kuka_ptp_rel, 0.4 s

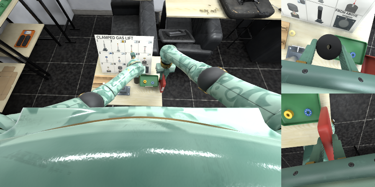R joints 44 5 -57 35 72 -90 -133, 455 -154 953, -16 -3 -99, 9 -100 2, 19. L joints 27 -8 -39 50 9 -64 61, 499 28 958, 46 1 -89, -1 -100 -2, 49. Torso joints 625. Base. Head 0 69. Camera 69 0 1637, 36 0 -93, 0 -100 0

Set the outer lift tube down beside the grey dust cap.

R: PTP_REL {A1 -2.90, A2 -2.18, A3 11.11, A4 0.32, A5 -8.95, A6 -3.16, A7 -1.60}
R: GRIP(0.0)
L: PTP_REL {A1 -0.02, A2 0.04, A3 -0.03, A4 0.24, A5 -0.09, A6 -0.09, A7 0.11}
L: GRIP(39.1)
SET_torso({t1 -21.5})
SET_base({forward -0.3, left -0.3, turn_left 0.01})
